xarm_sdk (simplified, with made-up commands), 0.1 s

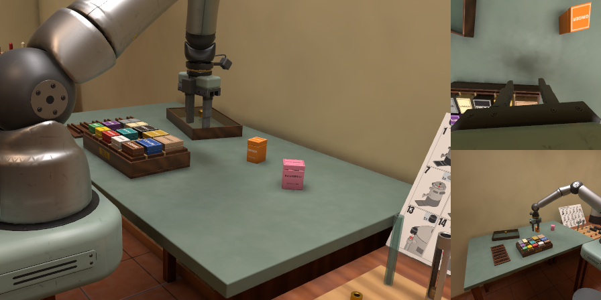R 531 355 104, 0 0 -100, 18 -98 0, 50. Base. Camera -112 -650 411, 56 77 -31, 81 -58 4
arm.set_servo_cartesian([531.2, 355.1, 104.5, -179.9, 0.2, 10.4])
arm.set_gripper_position(387)
base.move(0.0, 0.0, 0.0)

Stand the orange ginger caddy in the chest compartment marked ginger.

arm.set_servo_cartesian([583.6, 318.9, 104.5, -180.4, 0.1, 12.9])
base.move(0.0, 0.2, 0.0)
